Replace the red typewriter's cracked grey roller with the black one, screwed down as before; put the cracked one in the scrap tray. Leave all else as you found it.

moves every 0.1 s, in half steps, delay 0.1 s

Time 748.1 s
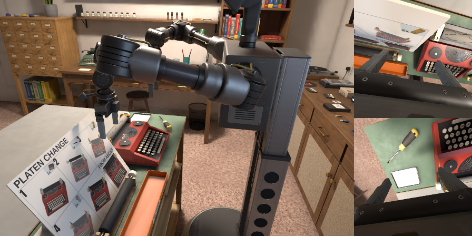C526 R471613564500600500484500401110e505534613 L436614459500600500516500599110e463531406

hold
R500494500 L500494500
R500480500e500482500 L500480500e500482500
R500464500e500464500 L500464500e500464500
R501452499e500452500 L503452500e500454500
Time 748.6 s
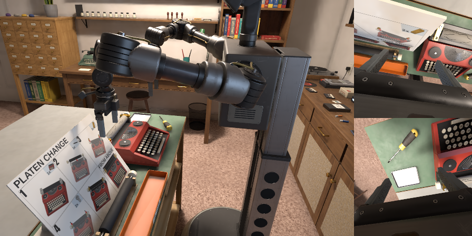C526 R470610564500600500484500401110e505533613 L436611459500600500516500599110e463529406

R503450500e500452500 L503450500e500452500
R500454500e500454500 L501454499e500454500
R500466500e499462501 L500466500e499462501
R500484500 L500484500
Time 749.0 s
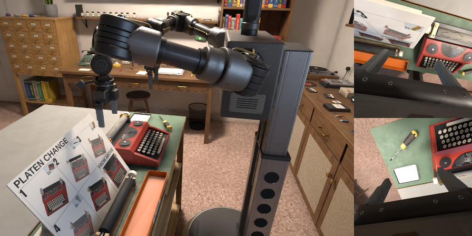C526 R471599564500600500484500401110e505521613 L436600459500600500516500599110e463517406

hold
hold
hold
hold
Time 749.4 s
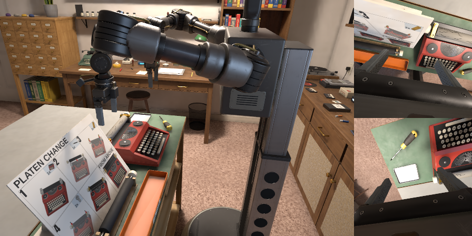C526 R471599564500600500484500401110e505520613 L436600459500600500516500599110e463517406

hold
B500500497
B500500491
B500500484
B500500477
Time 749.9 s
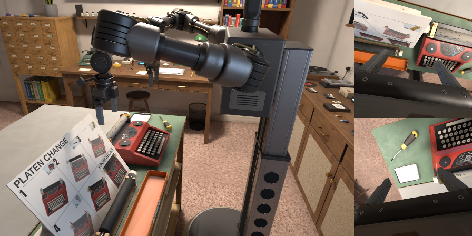C526 R472599566500600500482500402110e508520614 L436600461500600500518500598110e461517409

L500500503 B500500470
R503500503 B500500464
L501500501 B500500458
B500500453
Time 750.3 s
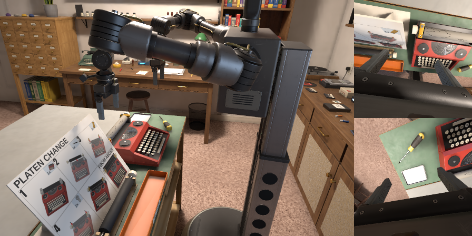C526 R480599576500600500473500404110e522520621 L434600475500600500527500596110e454517422

L501498501 B500500447
B500500441
B500500436
R503500503 B500500432
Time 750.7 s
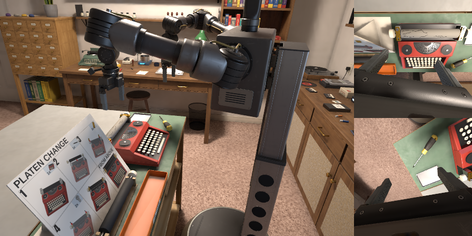C526 R497599591500600500458500409110e546520630 L434600499500600500542500591110e445517445

L501500501 B500500429
L501500501 B500500425
B500500421
B500500419
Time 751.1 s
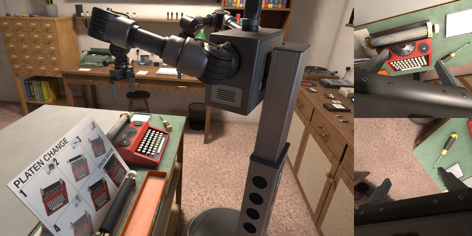C526 R522599607500600500439500421110e580520634 L441600531500600500561500579110e440517476

B500500418
R501498499 B500500415
B500500414
B500500413
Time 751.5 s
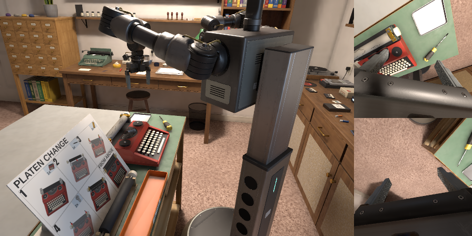C526 R550599617500600500423500436110e607520631 L454600560500600500577500564110e440517502

B500500414
L503498500 B500500416
B500500416
B500500418
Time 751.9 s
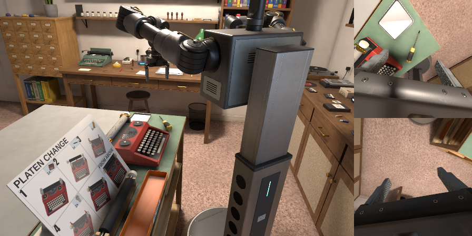C526 R585599620500600500410500457110e644520620 L478600589500600500590500543110e450517537

B500500421
B500500424
L499500499 B500500427
B500500432
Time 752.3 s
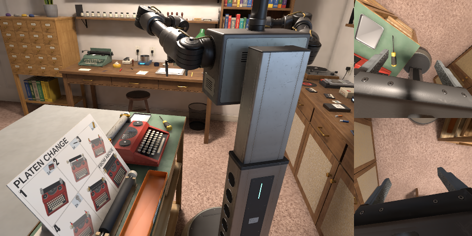C526 R617599615500600500402500480110e674520601 L506600611500600500598500520110e466517567

B500500436
B500500441
B500500445
L497500500 B500500451
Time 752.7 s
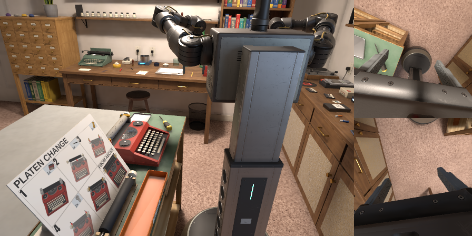C526 R644599604500600500400500502110e699520575 L535600624500600500600500498110e489517592

R497500500 B500500457
L496500498 B500500463
B500500469
B500500476
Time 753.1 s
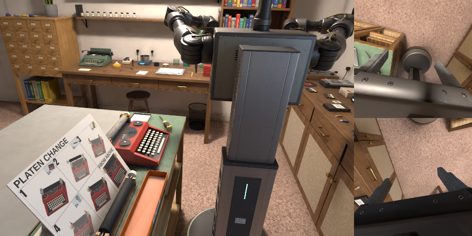C526 R658599596500600500401500514110e708520562 L552600628500600500599500486110e501517601

B500500482
R499500501 L497500500 B500500490
B499500496
B491500500
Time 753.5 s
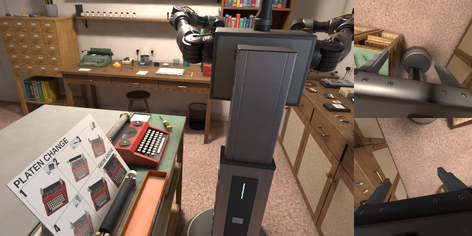C526 R663599592500600500402500519110e710520557 L558600630500600500598500481110e505517604

R497498500 B477500500
B462500500
B451500500
B445500500
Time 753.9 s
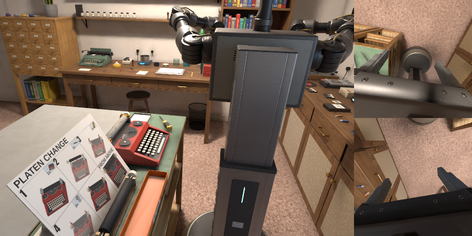C526 R661600583500600499402500519110e708520543 L556601620500600499598500481110e502517590

B442500500
L499498499 B445500500
B453500500
B466500500
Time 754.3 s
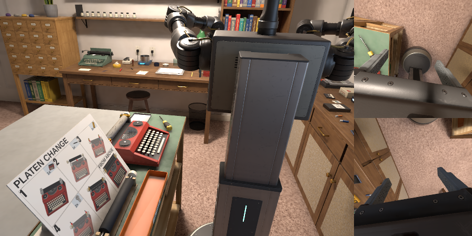C526 R656598556500600501402500519110e703520520 L551599594500600501598500481110e498517567

B481500500
B494500502
B500500510
B501500521
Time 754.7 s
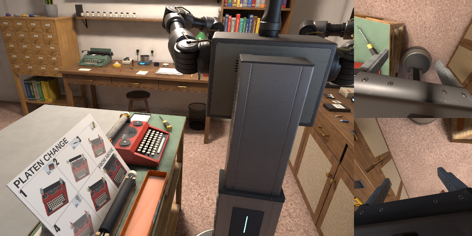C526 R655598550500600500402500519110e702520516 L550599587500600500598500481110e497517562

R497500503 B501500533
L494498497 B500500543
R494496497 L493498495 B500500552
B500500561
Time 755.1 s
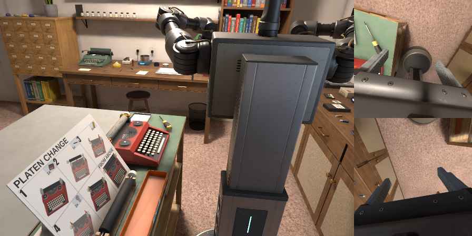C526 R643599559500600500400500508110e692520532 L535600585500600500600500492110e482517552

R499500501 B500500568
B500500571
R497500500 L499500499 B500500577
L497498497 B500500579
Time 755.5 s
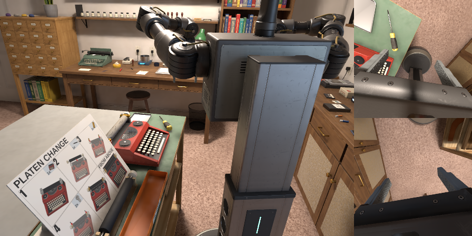C526 R617599571500600500401500487110e670520555 L506600574500600500599500513110e461517530

B500500581
B500500578
B500500577
B500500573
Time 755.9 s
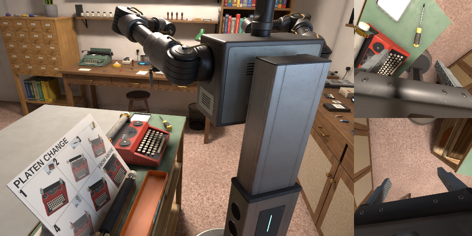C526 R589599578500600500406500467110e648520571 L480600557500600500594500533110e447517508

B500500568
B500500561
B500500552
R503500500 L503500500 B500500542
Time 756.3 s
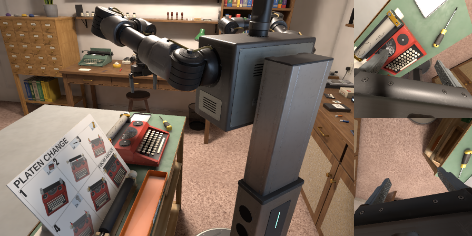C526 R559599578500600500415500447110e615520585 L457600534500600500585500553110e435517476

B500500532
R504500502 B500500521
R504500502 L503498503 B500500511
R504500502 L503498503
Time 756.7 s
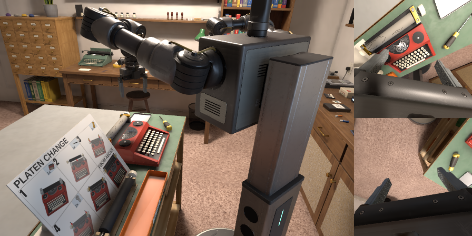C526 R548599576500600500420500440110e606520588 L450600524500600500580500560110e433517467

hold
hold
L500500500
hold
